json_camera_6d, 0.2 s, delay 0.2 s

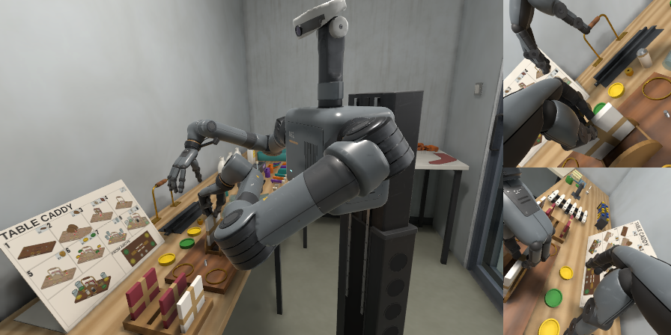R -240 64 973, 6 96 27, -50 27 -82, 96, tips 17 -12 122, 29 106 124, 6 107 125, -18 107 121. L -139 163 903, -4 96 28, 89 17 -43, 7, tips 17 -36 123, 25 -61 124, 6 -57 124, -14 -43 56. Base. Camera 545, -6 -96 -27
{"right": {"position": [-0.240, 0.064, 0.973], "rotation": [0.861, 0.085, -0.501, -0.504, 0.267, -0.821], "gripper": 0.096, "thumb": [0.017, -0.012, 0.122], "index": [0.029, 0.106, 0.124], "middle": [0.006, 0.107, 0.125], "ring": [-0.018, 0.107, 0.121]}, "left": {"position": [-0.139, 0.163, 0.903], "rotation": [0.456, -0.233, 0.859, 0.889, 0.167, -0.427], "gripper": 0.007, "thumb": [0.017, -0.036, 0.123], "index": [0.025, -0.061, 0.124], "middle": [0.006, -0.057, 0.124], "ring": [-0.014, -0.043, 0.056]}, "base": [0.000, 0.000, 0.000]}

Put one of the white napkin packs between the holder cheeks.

{"right": {"position": [-0.240, 0.064, 0.973], "rotation": [0.861, 0.085, -0.501, -0.504, 0.267, -0.821], "gripper": 0.096, "thumb": [0.017, -0.012, 0.122], "index": [0.029, 0.106, 0.123], "middle": [0.006, 0.107, 0.125], "ring": [-0.018, 0.107, 0.121]}, "left": {"position": [-0.138, 0.182, 0.909], "rotation": [0.449, -0.225, 0.865, 0.892, 0.165, -0.420], "gripper": 0.000, "thumb": [0.017, -0.046, 0.120], "index": [0.025, -0.057, 0.123], "middle": [0.006, -0.052, 0.123], "ring": [-0.013, -0.043, 0.056]}, "base": [0.000, 0.000, 0.000]}
